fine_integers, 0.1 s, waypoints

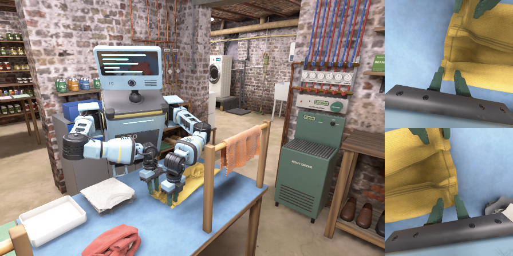R 457 -12 837, 9 4 -100, 44 -90 1, 27. L 576 39 838, -10 -4 -99, -43 90 1, 27. Base. Camera 1381 -256 1478, -85 42 -32, 44 90 1
45737,-1226,83729,-30435,-6999,-1536,2732,57634,3894,83796,6716,-29644,251,2690,0,0,0

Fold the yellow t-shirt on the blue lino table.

45806,-1267,83591,-30433,-6997,-1496,2131,57606,3892,83769,6742,-29692,236,2190,-35,-6,2
